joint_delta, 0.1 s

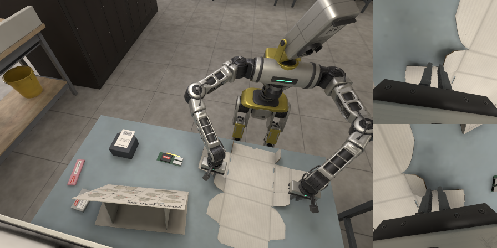R joints 91 42 -113 78 -85 69 -139, 515 -269 58, 0 -1 -100, -10 -100 1, 15. L joints 89 17 -112 61 -80 71 -143, 553 125 57, 0 1 -100, -9 -100 -1, 15. Torso joints 419. Base. Camera 939 -298 1008, -59 -14 -79, -21 98 -1

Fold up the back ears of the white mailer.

R487503499490501487486501 L489506497495501488487501 T503 B500500500
